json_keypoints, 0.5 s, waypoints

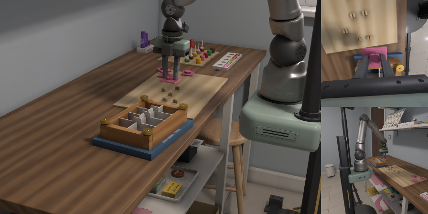R 394 124 146, 0 -1 -100, -100 4 0, 27. Base. Camera -174 1616 639, 35 -87 -36, -92 -39 4
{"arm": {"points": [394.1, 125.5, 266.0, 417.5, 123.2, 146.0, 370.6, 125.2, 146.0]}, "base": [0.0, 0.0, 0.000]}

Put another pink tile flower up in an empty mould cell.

{"arm": {"points": [363.7, 275.0, 253.9, 373.8, 274.4, 133.9, 353.8, 275.9, 133.9]}}
